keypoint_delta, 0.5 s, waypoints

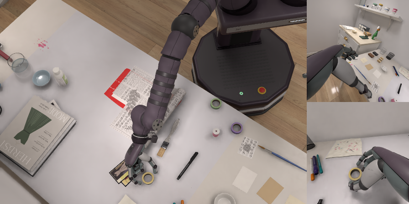R -129 1433 361, 38 76 -53, -82 1 -57, 36, tips 15 5 140, 15 78 140, 7 35 79, -9 32 70, -22 32 62. L 495 1188 599, -69 58 -43, -53 1 85, 114, tips 15 24 137, 21 -109 141, 4 -109 141, -13 -110 136, -28 -111 118. Camera 2209, -6 90 43, 100 7 0

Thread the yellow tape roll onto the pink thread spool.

R500510499492500495506499506t500505500i500493500m500500500r500500500l500500500 L500500500500500501500500500
